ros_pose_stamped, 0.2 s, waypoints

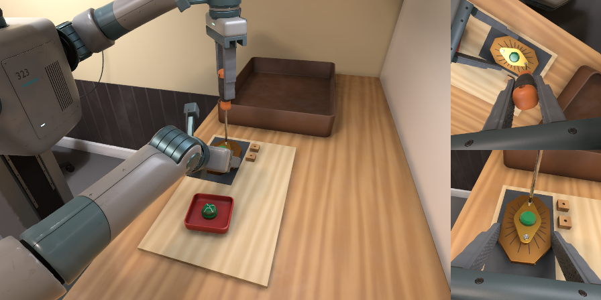R 583 -68 829, 16 76 -63, 98 -20 0, 88. L 600 -1 989, 0 0 -100, -45 89 0, 32. Base. Camera 674 -622 1256, -10 81 -58, 99 11 -2
right_pose: {position: {x: 0.5833, y: -0.0676, z: 0.8291}, orientation: {x: -0.700, y: -0.570, z: -0.334, w: 0.272}}
right_gripper: {position: 0.0876}
left_pose: {position: {x: 0.6003, y: -0.0009, z: 0.9885}, orientation: {x: -0.230, y: 0.973, z: 0.002, w: 0.001}}
left_gripper: {position: 0.0324}
base: {forward: 0.0000, left: 0.0000, turn_left: 0.000}

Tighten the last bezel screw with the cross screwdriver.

right_pose: {position: {x: 0.5834, y: -0.0676, z: 0.8287}, orientation: {x: -0.700, y: -0.570, z: -0.333, w: 0.272}}
right_gripper: {position: 0.0774}
left_pose: {position: {x: 0.6006, y: -0.0031, z: 0.9856}, orientation: {x: 0.082, y: 0.997, z: 0.002, w: 0.001}}
left_gripper: {position: 0.0000}
